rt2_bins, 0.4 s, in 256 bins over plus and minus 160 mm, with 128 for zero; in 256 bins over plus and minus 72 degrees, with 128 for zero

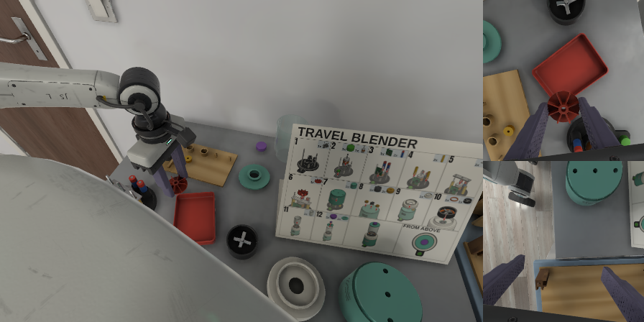R 371 -318 963, 0 0 -100, 98 18 0, 128. L 311 379 885, 1 -1 -100, -97 -23 -1, 51. Base. Head 36 49. Camera 133 46 1358, 53 39 -75, 59 -81 0

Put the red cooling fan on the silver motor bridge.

0 128 128 128 128 128 128 0 81 197 147 128 128 150 173 128 128 128 128 128
